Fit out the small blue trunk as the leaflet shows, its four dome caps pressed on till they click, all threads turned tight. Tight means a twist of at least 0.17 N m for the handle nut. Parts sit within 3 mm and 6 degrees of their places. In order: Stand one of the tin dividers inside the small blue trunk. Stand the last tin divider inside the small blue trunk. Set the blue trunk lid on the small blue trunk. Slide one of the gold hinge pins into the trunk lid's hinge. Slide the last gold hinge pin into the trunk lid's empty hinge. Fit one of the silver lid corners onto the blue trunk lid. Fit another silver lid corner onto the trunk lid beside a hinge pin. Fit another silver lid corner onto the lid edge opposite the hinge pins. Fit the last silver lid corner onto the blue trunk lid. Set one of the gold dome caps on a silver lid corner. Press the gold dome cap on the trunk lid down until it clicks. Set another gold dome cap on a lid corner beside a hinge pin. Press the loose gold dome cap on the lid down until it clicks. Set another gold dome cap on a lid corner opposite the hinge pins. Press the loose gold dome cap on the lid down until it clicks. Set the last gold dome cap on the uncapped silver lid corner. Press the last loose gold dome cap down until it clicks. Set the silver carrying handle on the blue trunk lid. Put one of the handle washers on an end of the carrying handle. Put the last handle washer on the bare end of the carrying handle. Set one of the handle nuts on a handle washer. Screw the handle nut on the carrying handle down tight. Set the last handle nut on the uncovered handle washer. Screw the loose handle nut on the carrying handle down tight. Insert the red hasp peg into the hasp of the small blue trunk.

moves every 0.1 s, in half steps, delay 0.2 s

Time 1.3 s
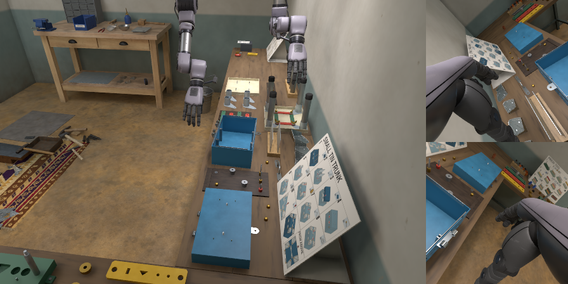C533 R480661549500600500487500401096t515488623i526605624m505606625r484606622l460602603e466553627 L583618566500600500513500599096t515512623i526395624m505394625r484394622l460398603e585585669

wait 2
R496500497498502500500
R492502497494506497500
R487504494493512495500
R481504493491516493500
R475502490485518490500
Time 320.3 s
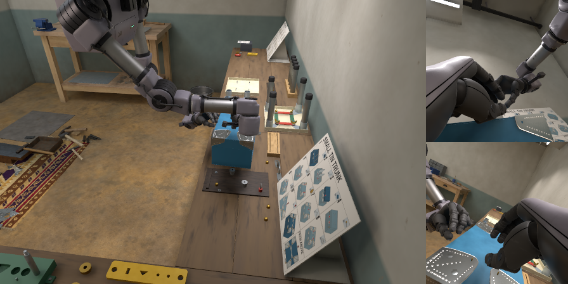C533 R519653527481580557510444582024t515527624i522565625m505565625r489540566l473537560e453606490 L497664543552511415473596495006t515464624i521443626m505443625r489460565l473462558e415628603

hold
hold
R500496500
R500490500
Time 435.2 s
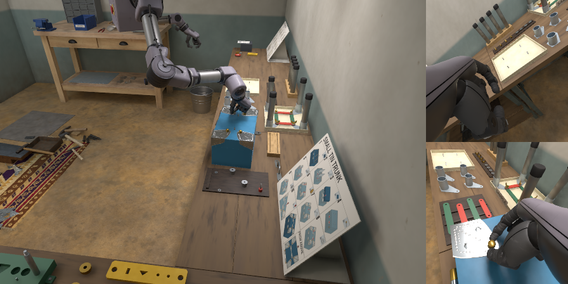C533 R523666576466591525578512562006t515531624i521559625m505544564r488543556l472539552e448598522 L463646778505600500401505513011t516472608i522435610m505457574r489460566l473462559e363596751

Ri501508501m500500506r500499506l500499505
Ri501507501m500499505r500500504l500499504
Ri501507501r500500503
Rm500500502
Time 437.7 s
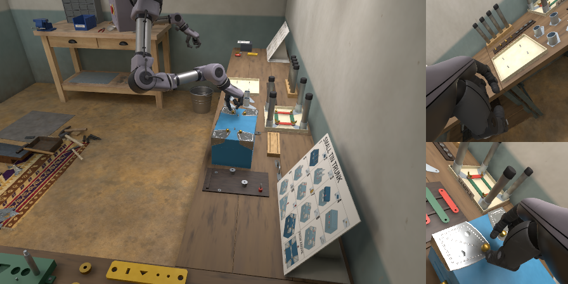C533 R523662576500600500596500528010t515529624i522564626m505543574r489540566l473537560e426609532 L463646778505600500401505513011t516472608i522435610m505457574r489460566l473462559e363596751

Rt500504500i500495500
Ri500495500
Rt500504500i500495500
Rt500504500i500494500
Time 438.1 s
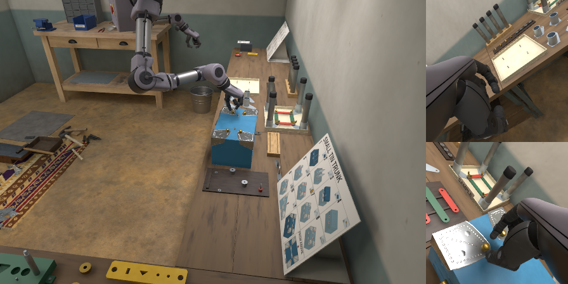C533 R522662576500600500596500528007t515531624i522561626m505543574r489540566l473537560e426609532 L463646778505600500401505513011t516472608i522435610m505457574r489460566l473462559e363596751

Rt499504500i499494500
Rt499504500i499494500
Rt500504500i500494499
Rt500505500
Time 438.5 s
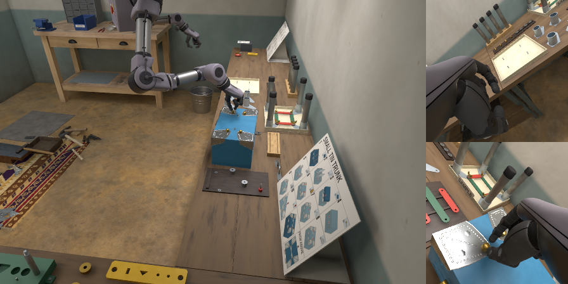C533 R522662576500600500596500528000t515536624i521555626m505543574r489540566l473537560e426609532 L463646778505600500401505513011t516472608i522435610m505457574r489460566l473462559e363596751

R499504502t500505500
R499510502
R499514502t501508497i499491497m500500499l500500499
R500514500t502511496i499488496m500500497r500500497l500500497
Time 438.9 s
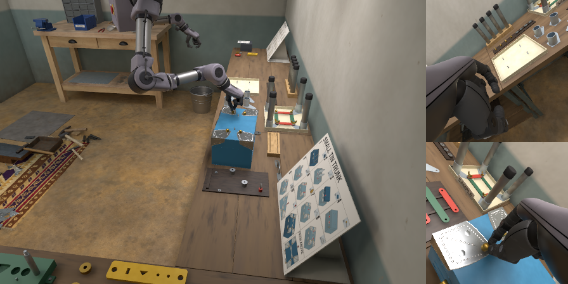C533 R522662576500600500596500528000t515540625i521551625m505543574r489540566l473537560e426610533 L463646778505600500401505513011t516472608i522435610m505457574r489460566l473462559e363596751

R500514500
R498516499t503519493i499483492m500500497r500500497l500500497
R496516498t502510498i499494498m500500497r500500497
R494512498499500502500t506534483i497470480m500500497r500501498l500501498
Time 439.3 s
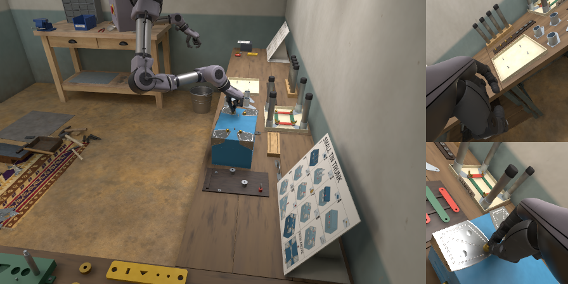C533 R523664576501600500596499528000t513540624i520547625m505543571r489541563l473537557e425611534 L464646778505600500401505513011t516472608i522435610m505457574r489460566l473462559e363596751

R493500497t503502500i500503501r500501498
R494490498t508533483i498470480
R494490498t508524488i498475484m500501498r500500498l500501499
Rt508521490i499480488m500500497r500500498l500501498
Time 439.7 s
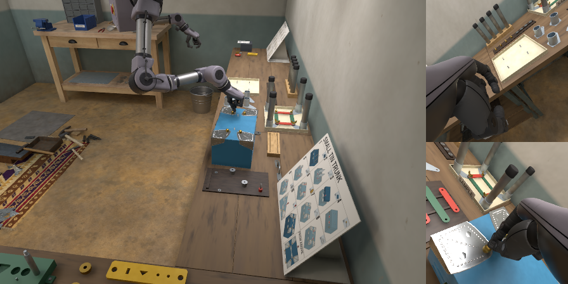C533 R523664576500600500596500528000t510547623i520545624m505543568r488541560l473538555e426611533 L464646778505600500401505512011t516472608i522435610m505457574r489460566l473462559e363596751

Rt508520490i499484490m500500497r500501498
Rt508521489i499484489m500500497r500501498l500501498
Rm500500498
Rt506511494i499492494m500499500r500499501l500500501
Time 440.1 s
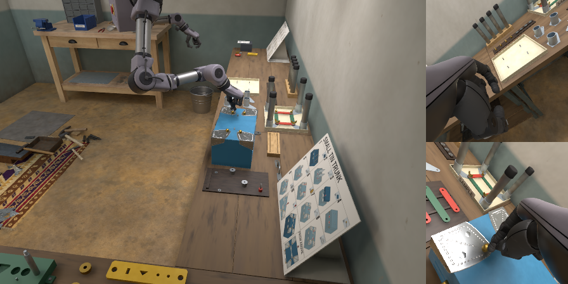C533 R522663576500600500596500528000t510552620i520538621m505545566r488542558l472540552e426610533 L463646778505600500401505513011t516472608i522435610m505457574r489460566l473462559e363596751

Rt503491501i501513503m500500502r500499505l500499504
Rt500480504i503530506m500499504r500500507l500499505
Rt499477505i502525505r500499506l500499505
Rt500479505i502522505m500500505r500499504l500499504
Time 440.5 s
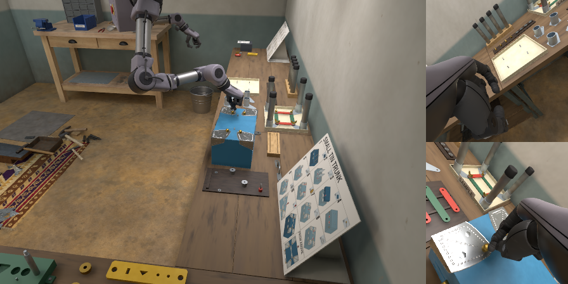C533 R522662576500600500596500528000t510549620i520544620m505545568r488541562l473539556e426610533 L463646778505600500401505513011t516472608i522435610m505457574r489460566l473462559e363596751

Rt504489502m500499505
Rl500499501
hold
hold
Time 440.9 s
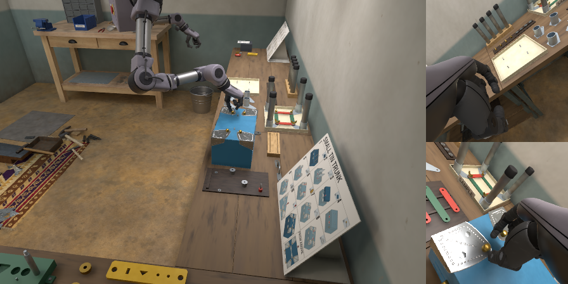C533 R522662576500600500596500528011t513528625i522565625m505543574r489540566l473538559e426610533 L463646778505600500401505513011t516472608i522435610m505457574r489460566l473462559e363596751

Rt501500500i500499501
R500506500
R500514500i500499500
R500518500
R500516500
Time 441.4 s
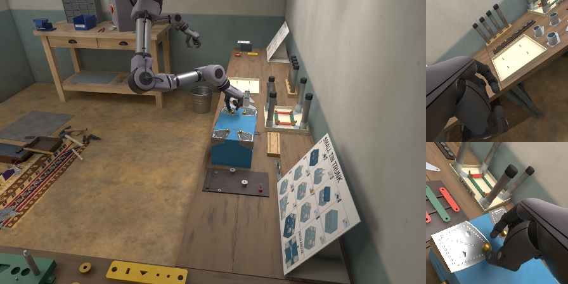C533 R522664576500600500596500528011t515528625i522565626m505543574r489540566l473537559e425611534 L463646778505600500401505513011t516472608i522435610m505457574r489460566l473462559e363596751

R500510500
hold
hold
Rt501505500i500497500
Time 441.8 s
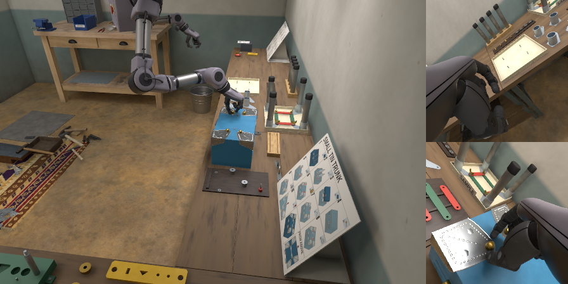C533 R522666576500600500596500528011t515528625i522565626m505543574r489540566l473537559e425612535 L463646778505600500401505513011t516472608i522435610m505457574r489460566l473462559e363596751

Rt500506500i499495500
Rt500507500
Rt500507500i499495500
Rt500507499i499495500
Rt500502499i499495500
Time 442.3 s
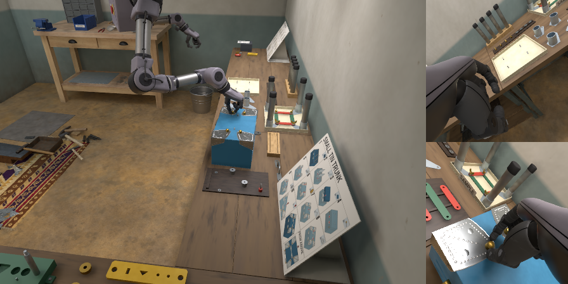C533 R522666576500600500596500528004t515532625i522559626m505543574r489540566l473537559e425612535 L463646778505600500401505513011t516472608i522435610m505457574r489460566l473462559e363596751

Rt501505498i500498499
Rt501509497i499494497m500500498r500500499l500500499
Rt502512497i500493497m500500497r500500497l500500497
Rm500500497
R502498501t502510498m500500497r500500497l500500497
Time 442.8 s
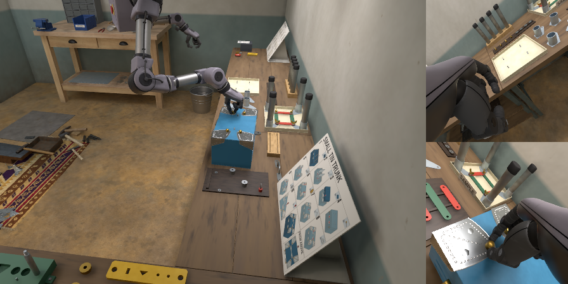C533 R522666576500600500596500528001t514534624i521557625m505543573r489540564l473537558e425612535 L463646778505600500401505513011t516472608i522435610m505457574r489460566l473462559e363596751

R502494501m500500497r500500497l500500498
R502492501t502508498m500500497l500500498
Ri500495498m500500497r500501497l500501498
Ri500495498m500500497
